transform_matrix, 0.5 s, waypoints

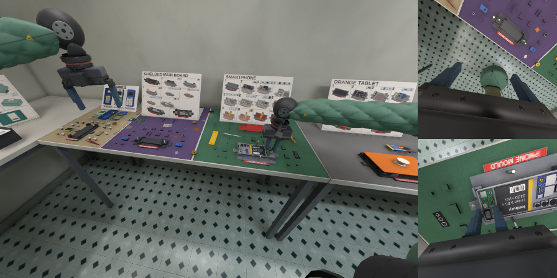R 594 -401 36, 0 0 -100, 35 94 0, 25. L 670 284 279, 0 0 -100, 0 -100 0, 110. Base. Camera 145 -16 487, 78 -14 -61, -17 -98 0
right matrix: -0.937 0.349 -0.001 0.594 0.349 0.937 0.001 -0.401 0.001 0.001 -1.000 0.036; gripper: 0.025
left matrix: 1.000 0.001 -0.002 0.670 0.001 -1.000 0.002 0.284 -0.002 -0.002 -1.000 0.279; gripper: 0.110
base: 0.000 0.000 0.000

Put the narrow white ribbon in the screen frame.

right matrix: -0.968 0.251 0.009 0.605 0.251 0.968 0.002 -0.394 -0.008 0.004 -1.000 0.052
left matrix: 1.000 0.000 0.000 0.670 0.000 -1.000 0.009 0.284 0.000 -0.009 -1.000 0.279
